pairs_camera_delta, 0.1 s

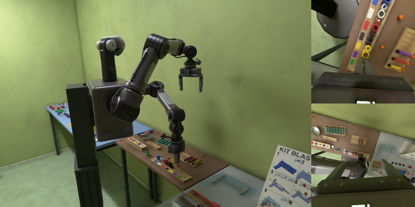R 200 -82 1259, 5 96 26, 82 11 -57, 110. L 126 340 1289, 5 97 26, 60 -23 76, 5. Base. Camera 741, -5 -97 -26

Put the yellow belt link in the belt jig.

R: position x=+0 y=+0 z=+0 | L: position x=-1 y=+2 z=+1 rotation rx=-0.1 ry=+0.0 rz=-0.1 grip=-1 | base forward=+0 left=+0 turn_left=+0.0
